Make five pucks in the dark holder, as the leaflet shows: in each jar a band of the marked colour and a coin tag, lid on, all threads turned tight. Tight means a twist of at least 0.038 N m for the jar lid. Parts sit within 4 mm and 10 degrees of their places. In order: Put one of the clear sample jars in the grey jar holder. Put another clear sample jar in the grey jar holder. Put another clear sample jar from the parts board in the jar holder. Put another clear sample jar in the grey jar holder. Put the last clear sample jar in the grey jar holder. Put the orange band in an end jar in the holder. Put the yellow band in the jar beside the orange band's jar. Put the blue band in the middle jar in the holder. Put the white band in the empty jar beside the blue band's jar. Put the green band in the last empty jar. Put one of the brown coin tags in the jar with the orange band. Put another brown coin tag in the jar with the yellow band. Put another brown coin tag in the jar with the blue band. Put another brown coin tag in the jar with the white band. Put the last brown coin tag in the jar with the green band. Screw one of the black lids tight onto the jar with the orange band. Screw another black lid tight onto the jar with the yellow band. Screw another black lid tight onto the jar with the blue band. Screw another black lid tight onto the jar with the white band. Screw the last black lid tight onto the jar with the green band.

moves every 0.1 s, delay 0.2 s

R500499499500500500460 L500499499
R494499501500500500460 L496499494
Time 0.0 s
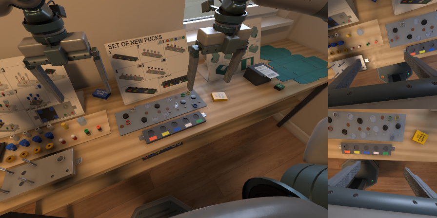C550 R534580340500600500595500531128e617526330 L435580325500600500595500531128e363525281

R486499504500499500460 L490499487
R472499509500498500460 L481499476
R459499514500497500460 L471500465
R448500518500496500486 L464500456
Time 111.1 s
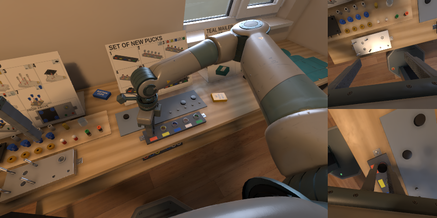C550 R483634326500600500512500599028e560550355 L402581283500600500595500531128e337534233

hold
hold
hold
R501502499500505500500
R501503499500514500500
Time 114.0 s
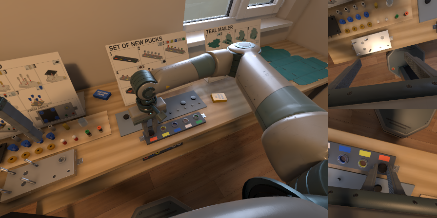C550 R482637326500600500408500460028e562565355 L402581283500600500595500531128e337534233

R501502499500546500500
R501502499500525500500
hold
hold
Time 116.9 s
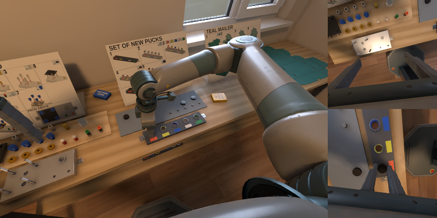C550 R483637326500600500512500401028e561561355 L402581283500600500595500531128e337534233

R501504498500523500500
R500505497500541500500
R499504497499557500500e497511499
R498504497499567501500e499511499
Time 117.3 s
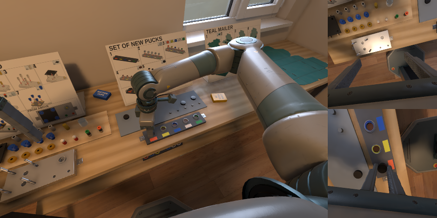C550 R483637326500600501495501400028e562561355 L402581283500600500595500531128e337534233

R497504497499571501500
R497504498500572501500
R497504499500572501500
R497504500500572501500e500515498
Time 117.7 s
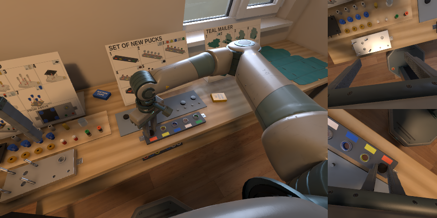C550 R482637325501600500428501431028e561563355 L402581283500600500595500531128e337534233

R497504501500570501500e501514498
R497504502500555501500e502509499
R498504501500537502500e501508498
R498504501500520502500
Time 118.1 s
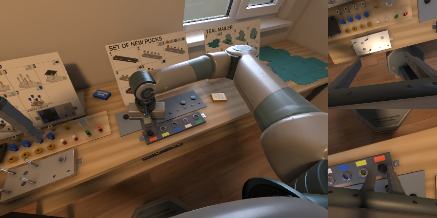C550 R482637326501600500400501506028e560568355 L402581283500600500595500531128e337534233

hold
hold
hold
hold
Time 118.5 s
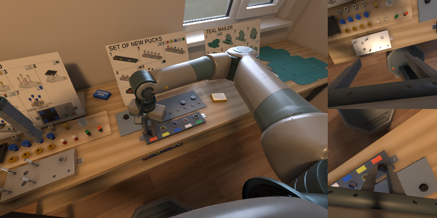C550 R482637326501600500404501529028e561569355 L402581283500600500595500531128e337534233

R500501500
R502499499501500501510
R503499499501500501508
hold
hold
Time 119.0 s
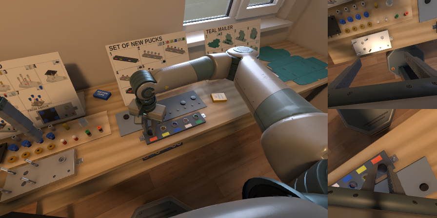C550 R482637326500600500404501530038e562569355 L402581283500600500595500531128e337534233

R501497499
R500491500500497500500
R498485501500492500500
R492482506500476500500
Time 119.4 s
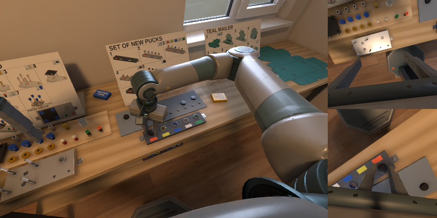C550 R483637326500600500404500530036e562569354 L402581283500600500595500531128e337534233

R486483511500460500503
R480489515500447500500
R476494518500441500500
R473497520500438500500
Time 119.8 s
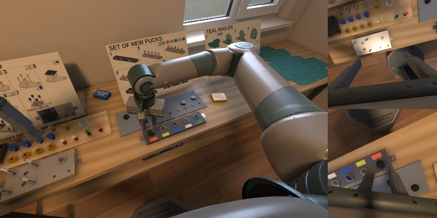C550 R480632327500600500400500506039e560565355 L402581283500600500595500531128e337534233

R473499520500438501500e478491501
R473499520500437501500e479492501
R473499520500437501500
R473499520501437501500
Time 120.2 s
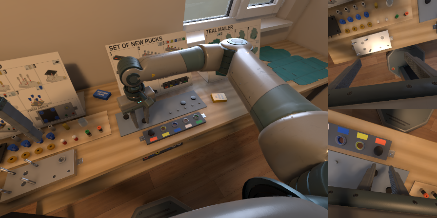C550 R471630334501600500420500440039e553562355 L402581283500600500595500531128e337534233

R473499520501437501500
R474499521501437501500
R473500520500437501500
R475503519500440500500
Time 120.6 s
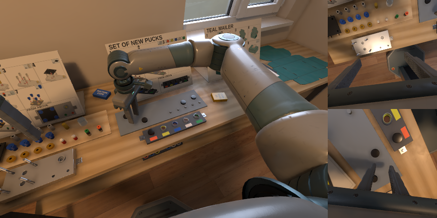C550 R462629341500600500481500402039e545559355 L402580283500600500595500531128e337533233

R478507516500444500500
R484511513501455501500
R491514508501470501500
R496513504501484501500
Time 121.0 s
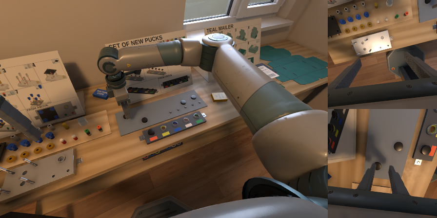C550 R454630346501600499543499410039e537559354 L402580283500600500595500531128e337533233

hold
hold
hold
hold
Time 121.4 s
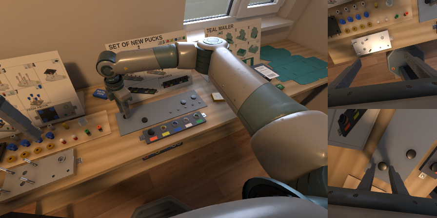C550 R450635349500600500571500430039e535561354 L402580282500600500595500531128e337533233

R501504500
R502508500
R502510500
R501508500
R501505499
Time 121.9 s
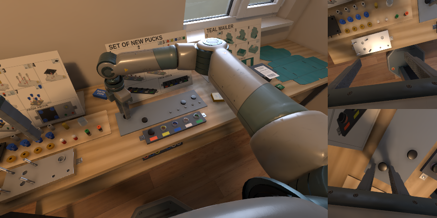C550 R450636349500600500571500430039e535562354 L402580283500600500595500531128e337533233

hold
hold
hold
R501500500500500500478
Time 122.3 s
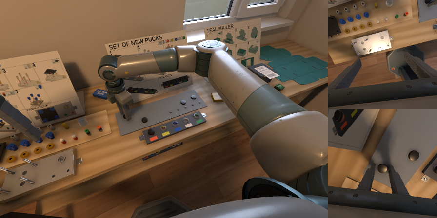C550 R450639349500600500571500430039e535564353 L402580283500600500595500531128e337533233

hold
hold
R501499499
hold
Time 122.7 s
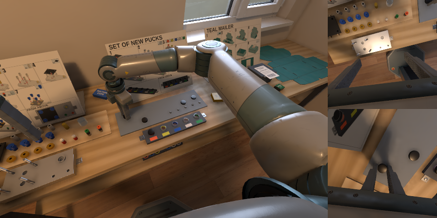C550 R450639349500600500571500430028e535564353 L402580283500600500595500531128e337533233

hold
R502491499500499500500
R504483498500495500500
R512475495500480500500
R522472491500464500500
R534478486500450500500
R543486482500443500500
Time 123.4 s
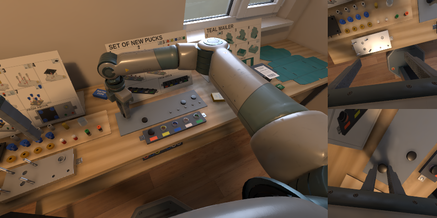C550 R451635349500600500576500436028e536561354 L402580282500600500595500531128e337533233

R549494480499439499500
R551497480499438499500
R551499479499438499500
R551500479500438499500
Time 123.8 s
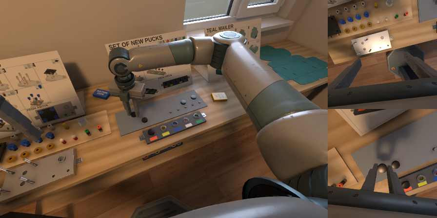C550 R464629344499600501600501493028e549557356 L402580283500600500595500531128e337533233

R551500479500438499500e543497496
R550500479500439499500e544494495
R545502481499444499500
R539505484499452499500
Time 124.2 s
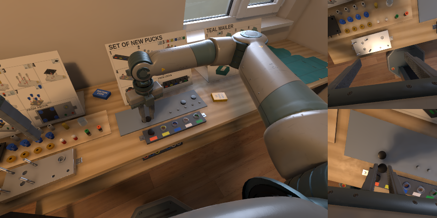C550 R481629338499600501579500562028e564557355 L402580283500600500595500531128e337534233

R528509489499465499500
R517511493500478500500
R508509496500489500500
hold
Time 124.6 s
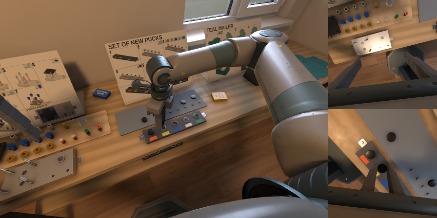C550 R494630332500600500532500595028e576556353 L402580283500600500595500531128e337533233

hold
R501500499
hold
hold
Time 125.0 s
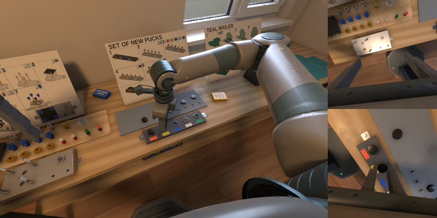C550 R496632332500600500522500598028e578557353 L402580283500600500595500531128e337533233

hold
hold
R500500500
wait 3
R500501499
R500502499
R500504500
R501505500
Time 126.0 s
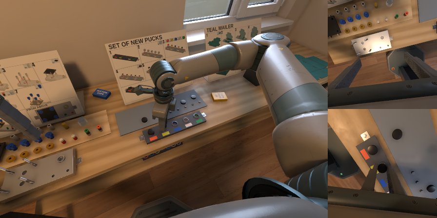C550 R496633332500600500522500597028e578557353 L402580283500600500595500531128e337533233

hold
hold
hold
hold
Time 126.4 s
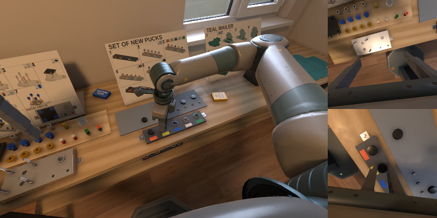C550 R496634332500600500522500597028e578559353 L402580283500600500595500531128e337533233

R500501499500506500500
R500503499500514500500
R501503499500532500500
R501503499500549500500
R501503499500561500500e499508499
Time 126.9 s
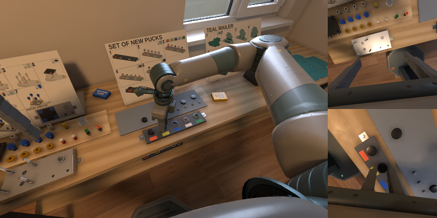C550 R496635332500600500528500596028e578559353 L402580283500600500595500531128e337533233

R501503499500566500500
R501503500500568500500
R501503500500568500500
R501503499500569500500e500510499
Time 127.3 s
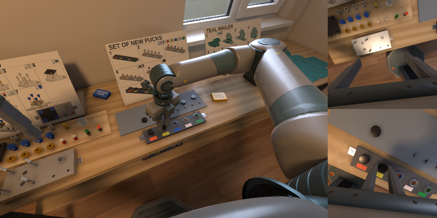C550 R496636332500600500579500561028e578562353 L402580283500600500595500531128e337534233

R501503499500569500500
R501503499500569500500
R501503499500568501500e502508499
R501503499500568501500
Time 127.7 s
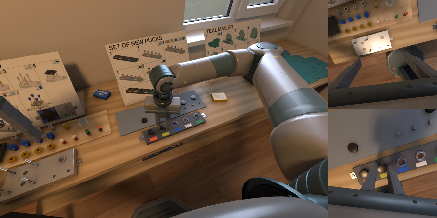C550 R496636332500600500599500485028e578565353 L402581283500600500595500531128e337534233

R501503499500568500500
R501503500500569500500
R501503500500569500500
R501503499500569500500
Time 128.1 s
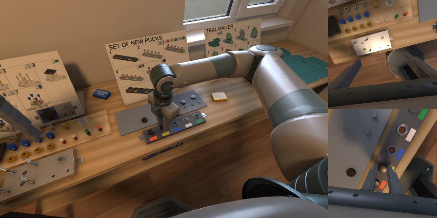C550 R496635332500600500566500425028e578567352 L402580283500600500595500531128e337534233

R501503499500569500500e501509499
R501503499500568500500
R501503499500568500500
R501503499500569500500
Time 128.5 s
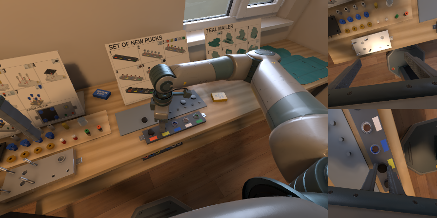C550 R496635332500600500482500402028e578570352 L402580283500600500595500531128e337534233

R501503499500569500500
R501503500500569500500
R501503500500568500500e502509498
R501503499500568500500
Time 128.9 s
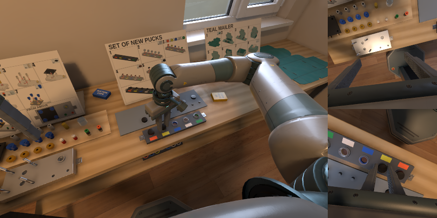C550 R496635332500600500417500444028e578573352 L402580283500600500595500531128e337533233

R501503499500565500500
R501503499500547500500
hold
hold
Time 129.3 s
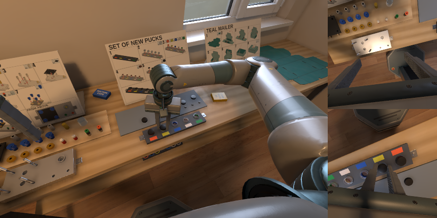C550 R496636332500600500402500520028e578576351 L402580283500600500595500531128e337534233

hold
hold
hold
R502501500
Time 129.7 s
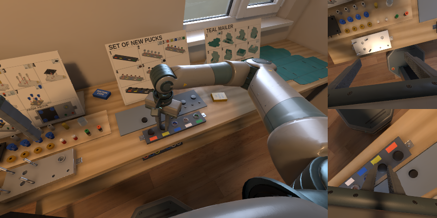C550 R495636332500600500409500540028e578577351 L402580283500600500595500531128e337534233

R502500500500500500510
R502499500500500500508
hold
hold
R500499499501497500500
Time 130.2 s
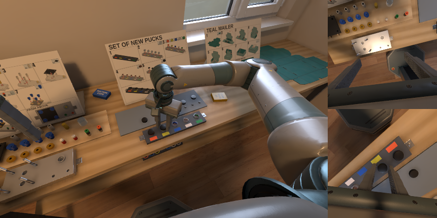C550 R496636332500600500409500541036e578577350 L402580283500600500595500531128e337533233

R500499499501478500500
R500499499500457500500
R501499499500442500500
R501499499500436500500e500490502
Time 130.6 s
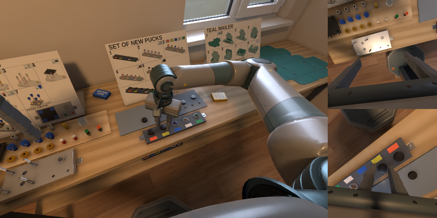C550 R496636332500600500404500528036e578577350 L402580283500600500595500531128e337533233

R501500499500434500500
R501500499500433500500
R501499500500433500500
R501499499500433500500e499492501
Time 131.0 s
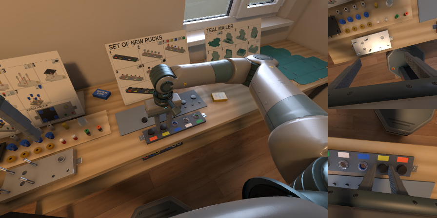C550 R496636332500600500410500455036e578574351 L402580283500600500595500531128e337533233

R500499499500433500500
R500499499500436500500
R501500500500455500500
R501500500500476500481
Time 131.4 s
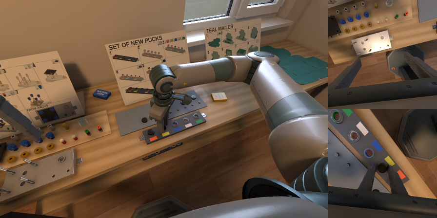C550 R496636332500600500469501405036e578571352 L402580283500600500595500531128e337534233

hold
hold
hold
R500499499500502501500
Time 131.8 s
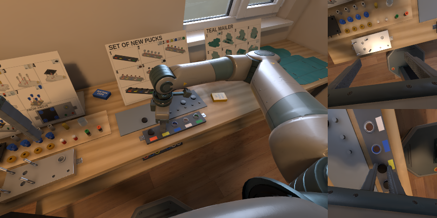C550 R496636332501600500498500400028e578570352 L402580283500600500595500531128e337534233

R500502499500511501500e501500500
R500504498500524501500
R500504498500541500500
R499504497500556500500
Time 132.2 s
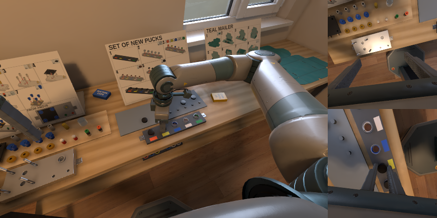C550 R496636332500600500495500400028e578570352 L402580283500600500595500531128e337534233

R498504497499566500500
R497504498500570501500
R497504499500572501500e498512498
R497504500500572501500
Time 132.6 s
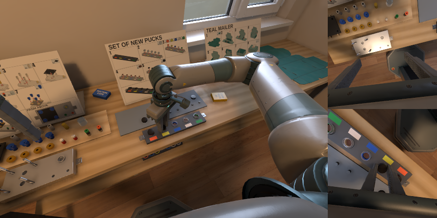C550 R495636332501600501434501425028e577572352 L402580283500600500595500531128e337533233

R497504501500572501500
R497504502500569501500
R497504502500554501500
R498503502501536501500
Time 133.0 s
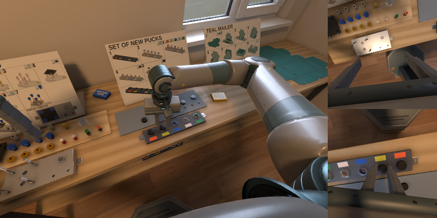C550 R495636332501600500400501499028e577575351 L402580283500600500595500531128e337534233

R498504502501519501500
hold
hold
hold
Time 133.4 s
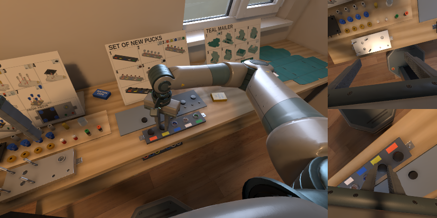C550 R495636332501600499408501539028e576578351 L402580283500600500595500531128e337534233

hold
R500501501
R502500500501501502510
R502499500501501501508
